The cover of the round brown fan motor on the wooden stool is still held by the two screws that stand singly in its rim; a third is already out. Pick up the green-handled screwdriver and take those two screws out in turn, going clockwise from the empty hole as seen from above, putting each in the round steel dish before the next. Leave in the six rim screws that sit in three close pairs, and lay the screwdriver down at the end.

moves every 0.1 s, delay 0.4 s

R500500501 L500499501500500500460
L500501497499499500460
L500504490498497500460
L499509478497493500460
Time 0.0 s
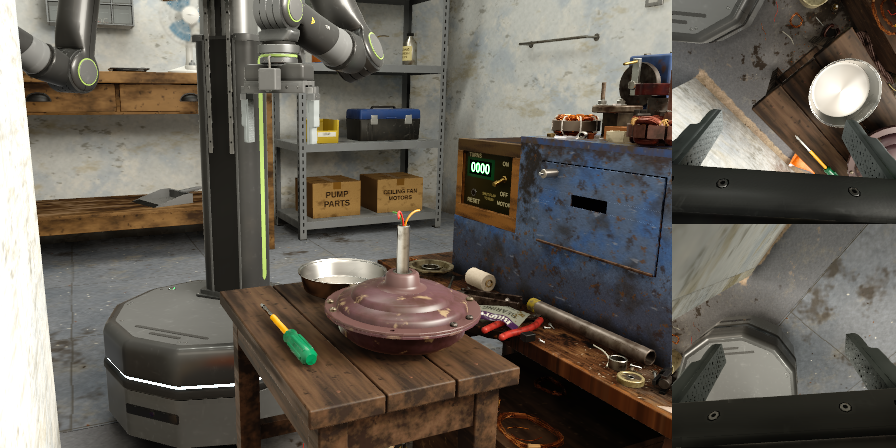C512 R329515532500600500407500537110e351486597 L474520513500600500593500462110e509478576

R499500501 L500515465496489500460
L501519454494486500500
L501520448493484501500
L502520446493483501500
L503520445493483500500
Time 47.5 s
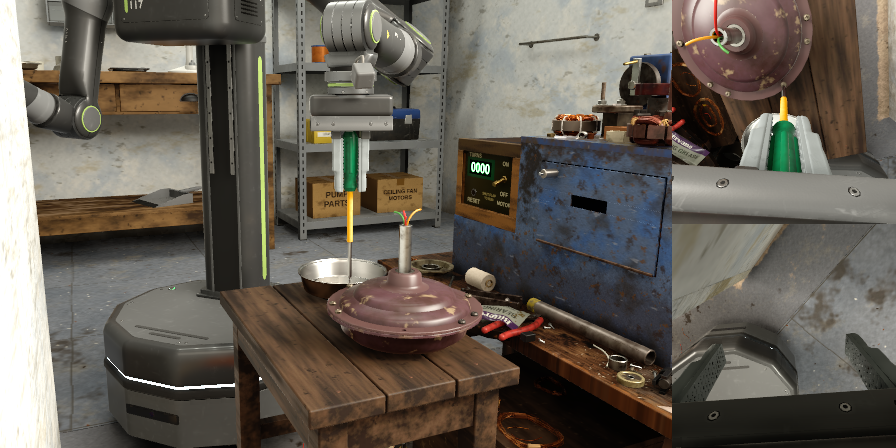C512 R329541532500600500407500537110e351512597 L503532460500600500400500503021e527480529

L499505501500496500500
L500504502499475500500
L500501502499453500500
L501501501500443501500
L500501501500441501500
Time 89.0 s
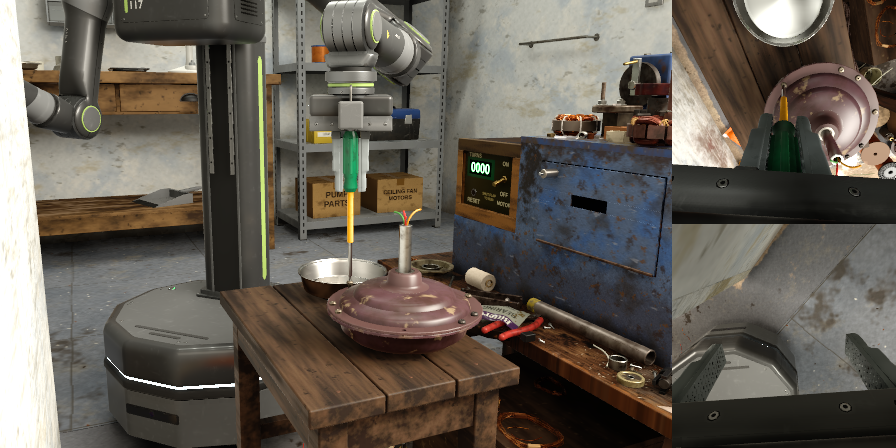C512 R329541532500600500407500537110e351512597 L504532460500600502600499509021e527480529

L499502501498441498500
L500502501498441499500
L502502501498440500500
L500502500499440499500
L500502501499440499500
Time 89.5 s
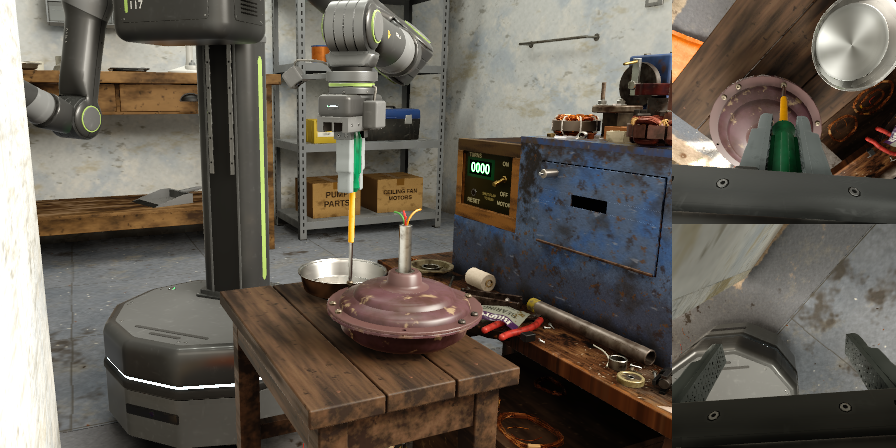C512 R329541532500600500407500537110e351512597 L503532460500600501535499594021e527480529

L500502501499445499500
L501502501499466500500
L501502502499487500500
hold
hold
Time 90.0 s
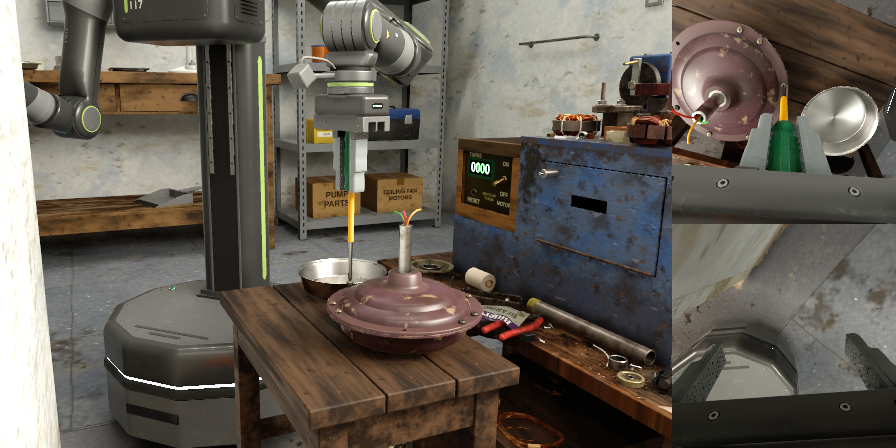C512 R329541532500600500407500537110e351512597 L503532460500600500432500573021e527480529

L500498500500500499500
L500495500500504499500
L499495501500525499500
L499496501500547500500
L500498502500556500500
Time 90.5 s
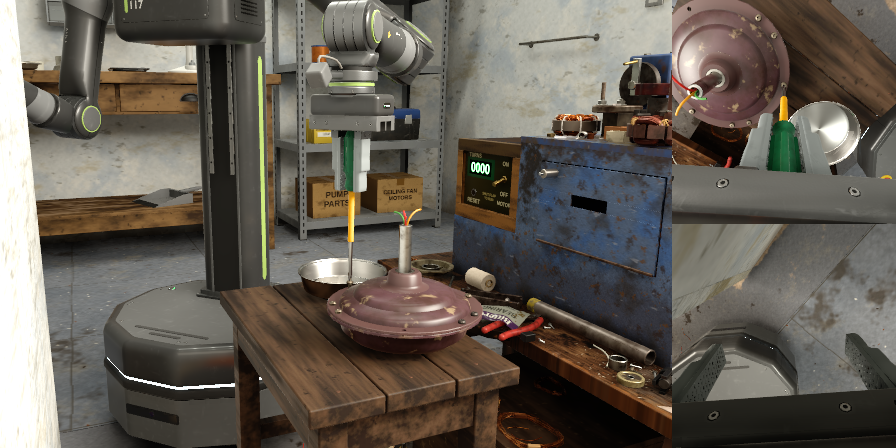C512 R329541532500600500407500537110e351512597 L504532460500600500418500558021e528480530

L500499502500558500500
L500499502500559500500
L500499501500559500500
L500499501500558500500
L500499501500558500500
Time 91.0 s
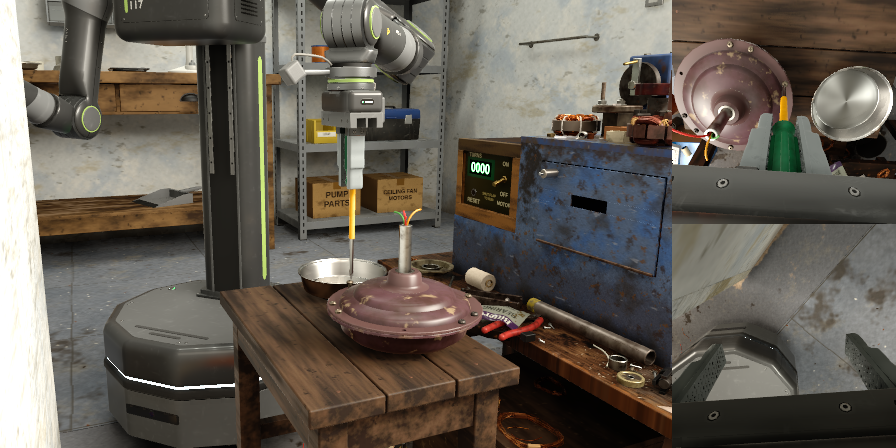C512 R329541532500600500407500537110e351512597 L504531460501600500475500597021e528480529

L501498501500559500500
L499498501500559499500
L499499501500558499500
L500499501500558500500
L500499501500559500500
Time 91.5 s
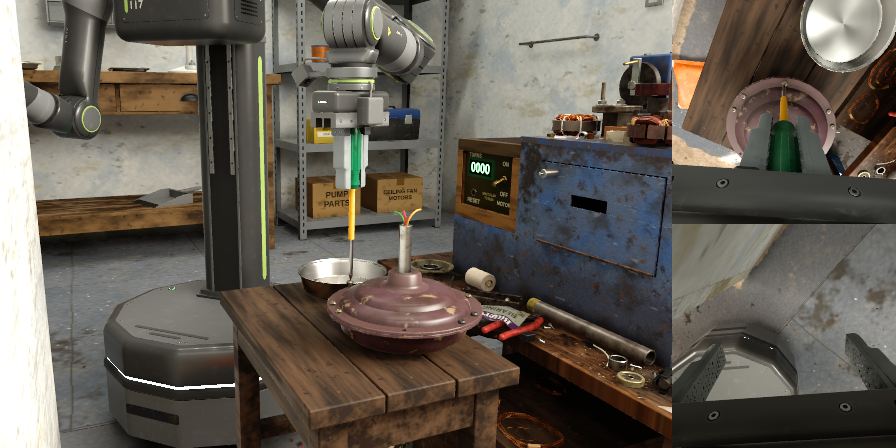C512 R329541532500600500407500537110e351512597 L504531460500600500576500565021e528479529

L499499501500559499500
L499499501500559499500
L500498501500558500500
L500498502500558500500
L500499501500559500500
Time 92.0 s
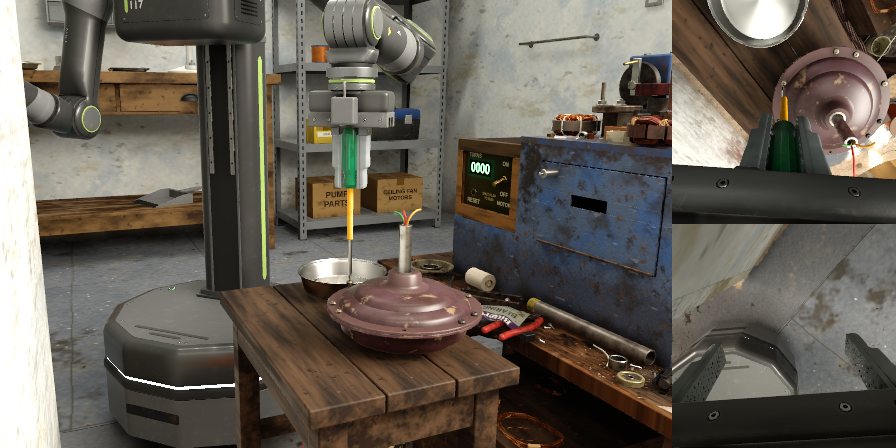C512 R329541532500600500407500537110e351512597 L504531460500600500591500459021e528479529

L500499500500559500500
L500499500500559500500
L499499501500558499500
L498499501500558499500
L499498501500559500500
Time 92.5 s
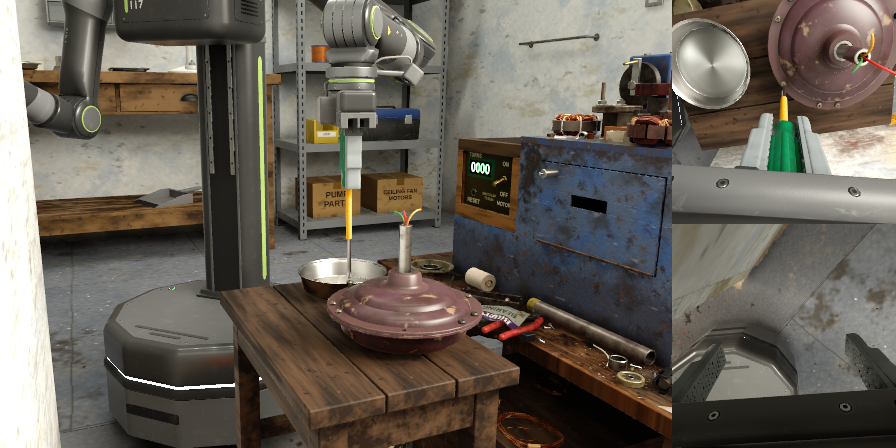C512 R329541532500600500407500537110e351512597 L504531460500600500503500400021e528479529

L500498502500559500500
L500499502500559500500
L500499502500554500500
L500499501500534500500
hold
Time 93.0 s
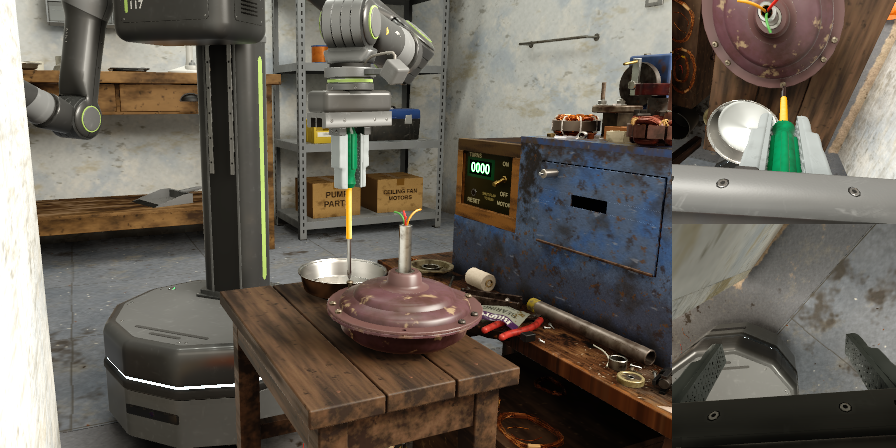C512 R329541532500600500407500537110e351512597 L503531459501600500417501444021e528480529

L499499501
L499499501500500500500
hold
hold
L500502501
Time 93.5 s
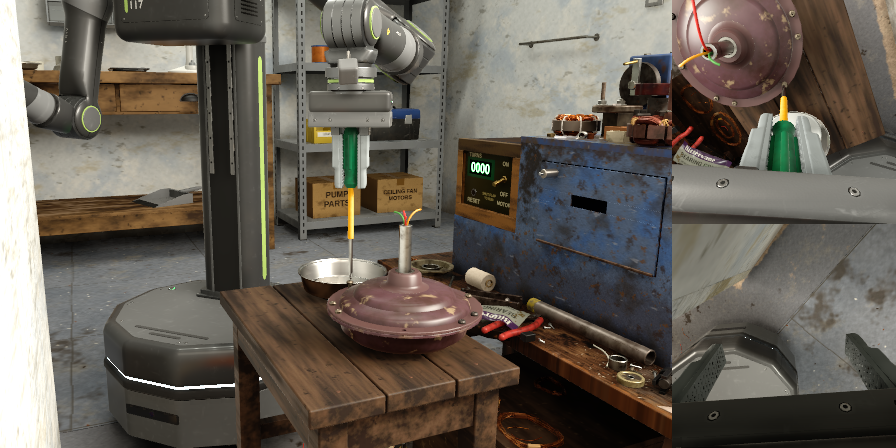C512 R329541532500600500407500537110e351512597 L504531460501600500401501515021e528480529

L500505501500496500500
L500503501500475500500
L500501502499453500500
L499501502499443500500
L499501500500441500500
L500501501500441501500
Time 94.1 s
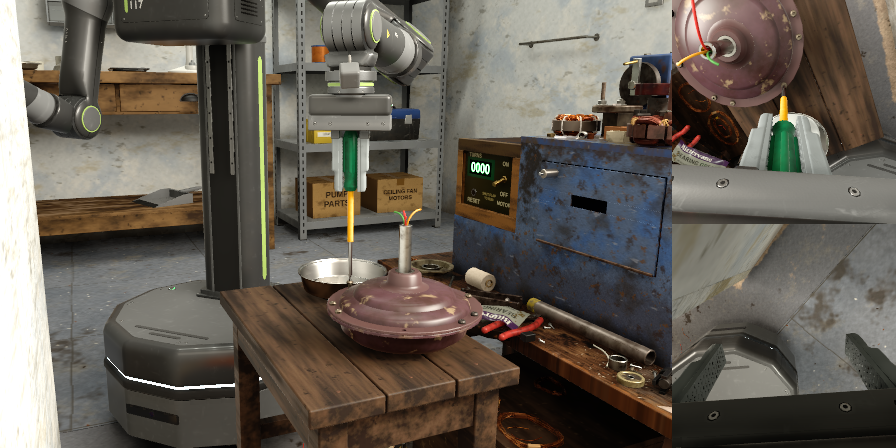C512 R329541532500600500407500537110e351512597 L504532460501600500400501508021e527480529

L500501502499441501500
L499501501499441500500
L499501500500441500500
L499501501499441500500
L498501502498440500500
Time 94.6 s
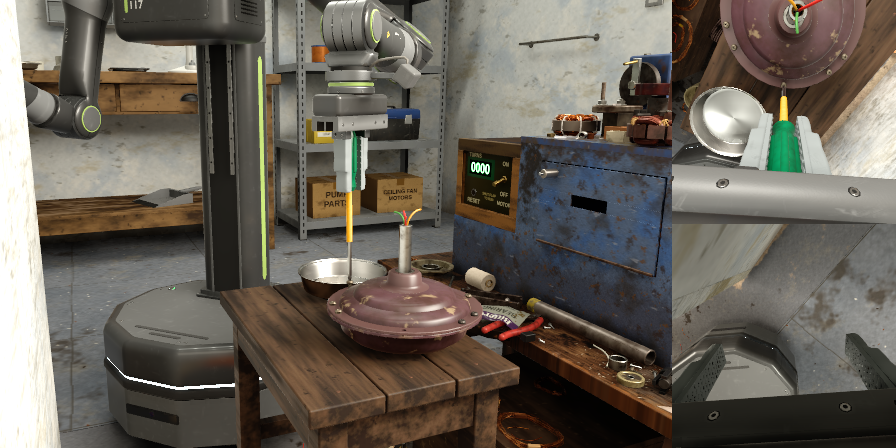C512 R329541532500600500407500537110e351512597 L504532460500600500445500416021e527480529

L500501502498440501500
L500502500499441501500
L500502500499441501500
L499502500499441500500
L499502501498441500500
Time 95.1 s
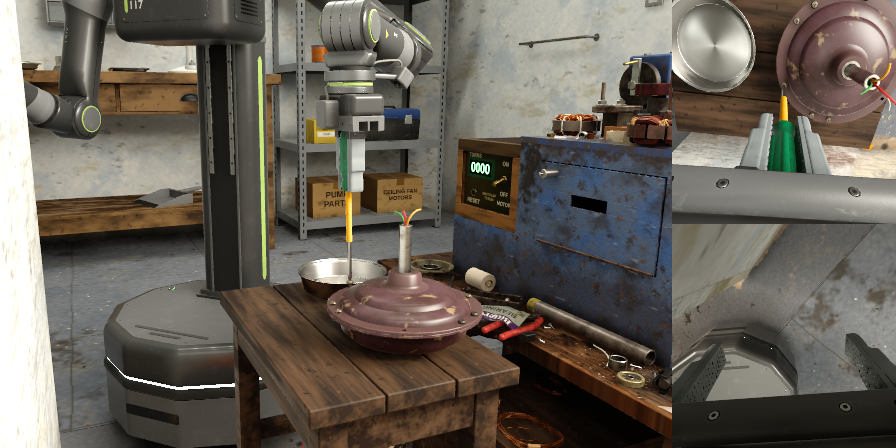C512 R329541532500600500407500537110e351512597 L504532460501600500551499414021e527480529

L499502500498440500500
L500502500498440500500
L500502499499441500500
L500502500498441500500
L500502500498441499500
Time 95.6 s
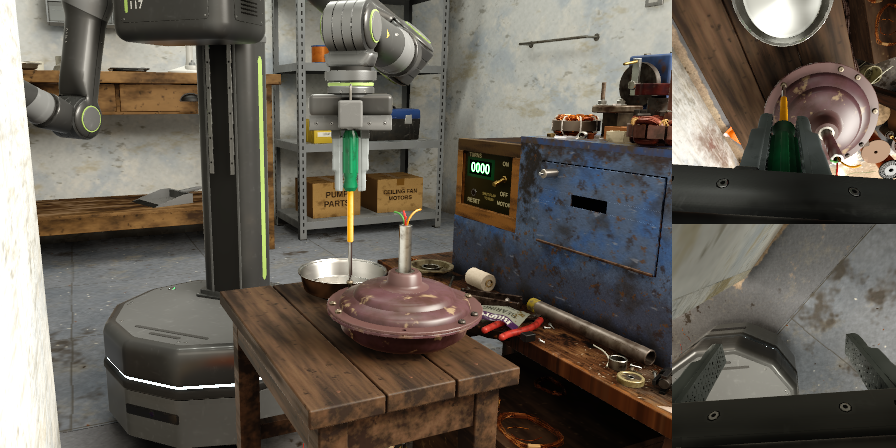C512 R329541532500600500407500537110e351512597 L504532460501600501600499508021e527480529

L500502501498441499500
L500502499499440499500
L502502500499440500500
L500502501498441499500
L500502502498441499500
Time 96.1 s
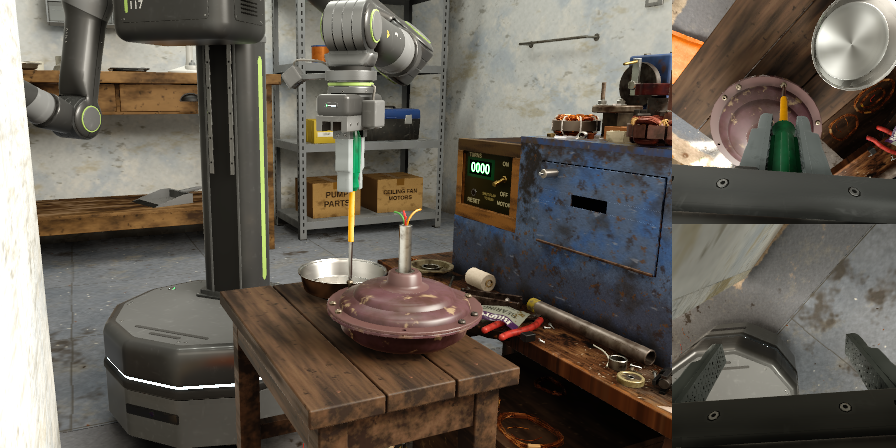C512 R329541532500600500407500537110e351512597 L503532460500600501536499593021e527480529

L500502501499445499500
L501502502499465500500
hold
hold
L499502501500499499500
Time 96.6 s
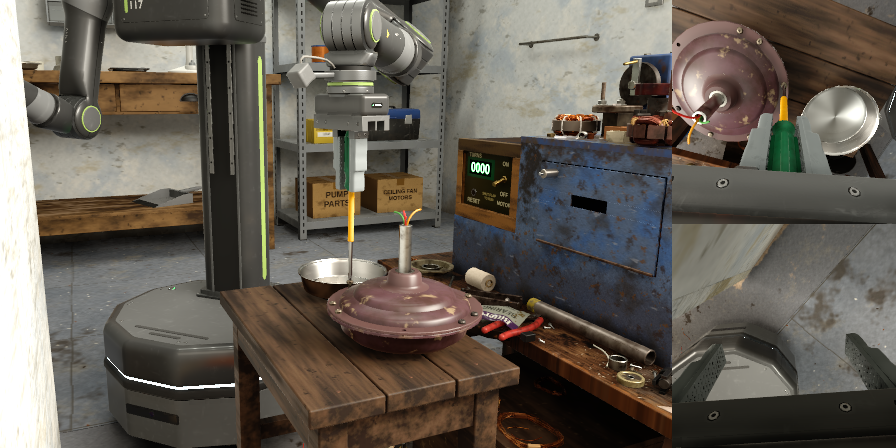C512 R329541532500600500407500537110e351512597 L503532460500600500433500574021e527480529

hold
L500502501
hold
L500498501
L501495501500504500500
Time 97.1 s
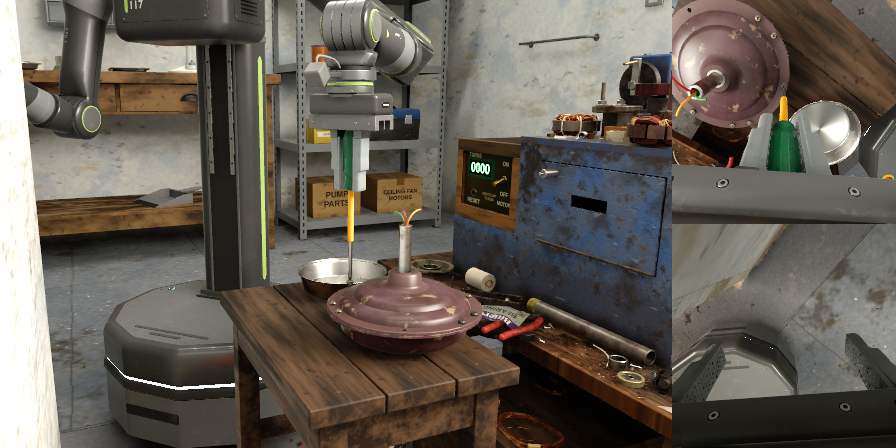C512 R329541532500600500407500537110e351512597 L503532460501600500419501558021e527480529

L501494501500525500500
L500496501500547500500
L500498501500556500500
L500499501500558500500
L500499501500559500500
L500499501500559500500
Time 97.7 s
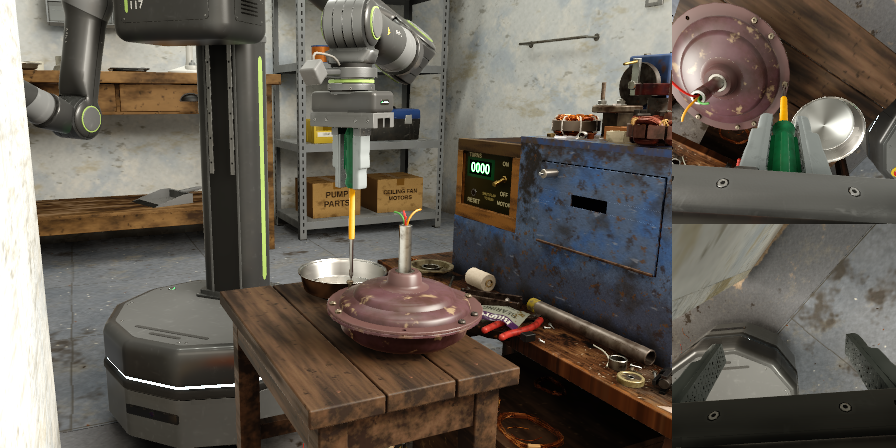C512 R329541532500600500407500537110e351512597 L504531460500600500429500571021e528479529

L499499501500559499500
L499498501500558499500
L500498502500558500500
L500499502500559500500
L500499501500559500500
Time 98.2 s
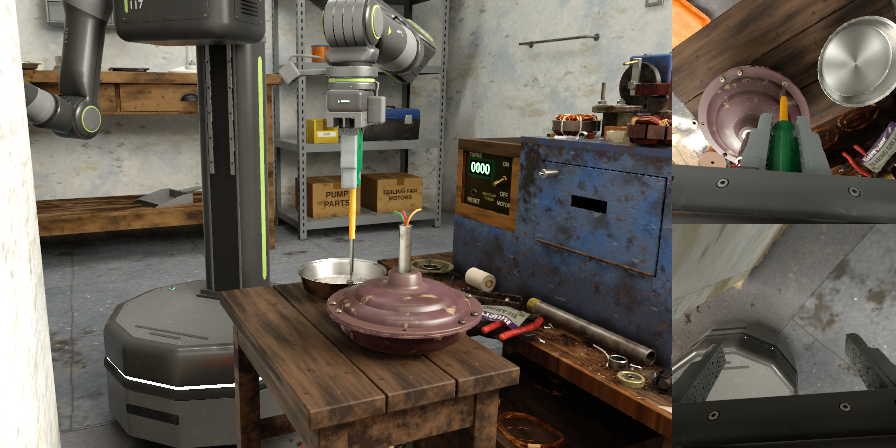C512 R329541532500600500407500537110e351512597 L504531460500600500531500595021e528479529

L500499501500559500500
L499499501500558499500
L499499501500558499500
L500499501500559500500
L500499501500559500500
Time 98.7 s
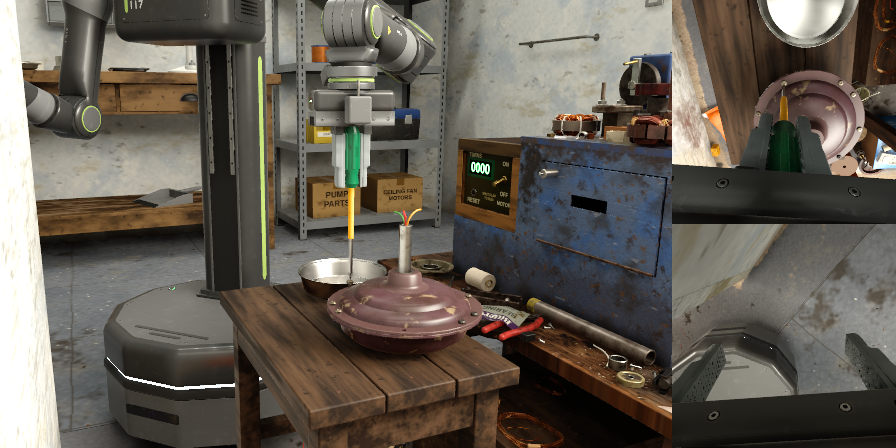C512 R329541532500600500407500537110e351512597 L504531460500600500597500524021e528479529

L499499501500558499500
L499498501500558499500
L500498501500559500500
L500499501500559500500
L500499501500558500500
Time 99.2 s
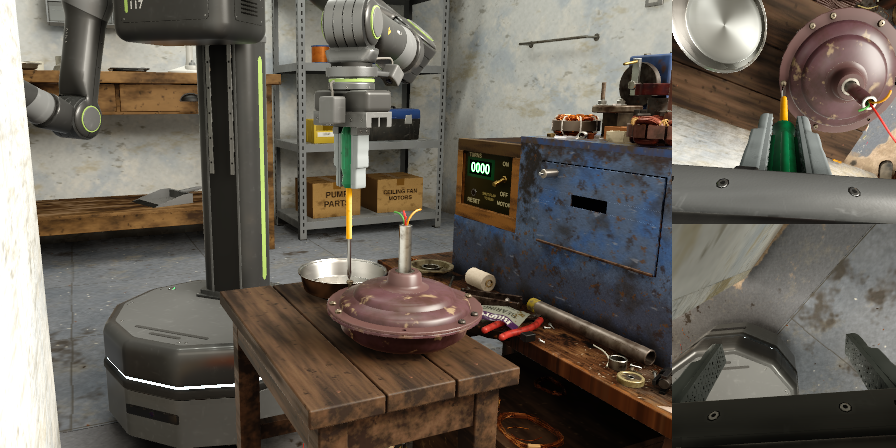C512 R329541532500600500407500537110e351512597 L504531460500600500555500417021e528479529

L500499501500559500500
L500498501500559500500
L500499501500558500500
L500499501500559500500
L499499501500555500500
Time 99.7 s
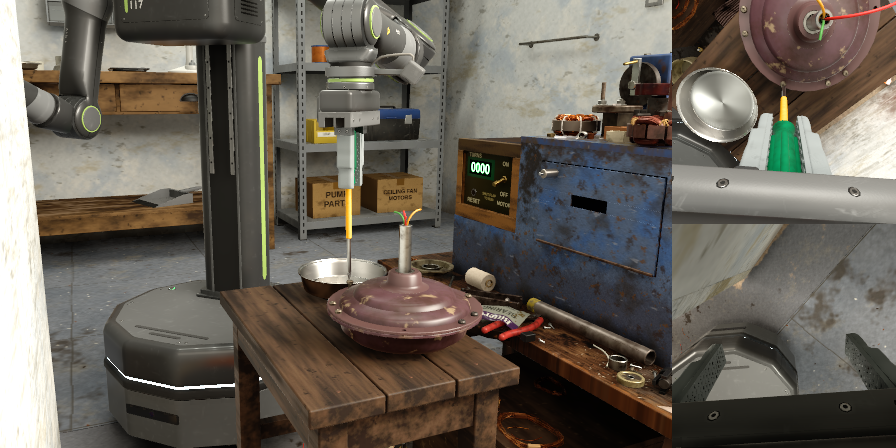C512 R329541532500600500407500537110e351512597 L504531460500600500450500414021e528479529

L499498501500534500500
hold
hold
L500499501
hold
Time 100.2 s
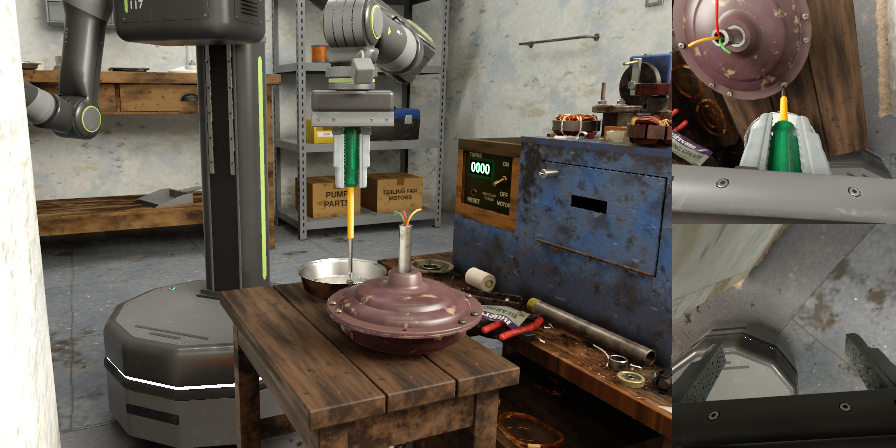C512 R329541532500600500407500537110e351512597 L504531460500600500400500506021e528479529

L500503501
L500506502499496500500
L499504502499476500500
L500502501500454500500
L499502501500443500500
L499502501500441500500
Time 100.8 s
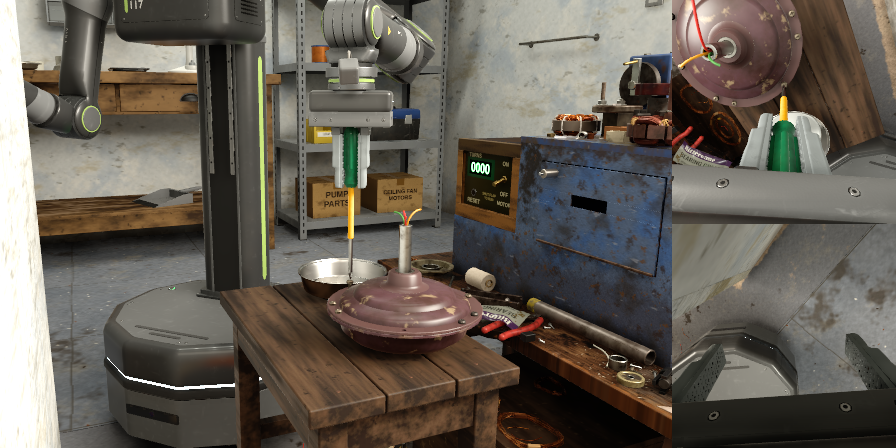C512 R329541532500600500407500537110e351512597 L504531460500600500401500516021e528480529

L499502502499441500500
L499502501499440500500
L500502501499440501500
L500502501499441501500
L498502501499441500500
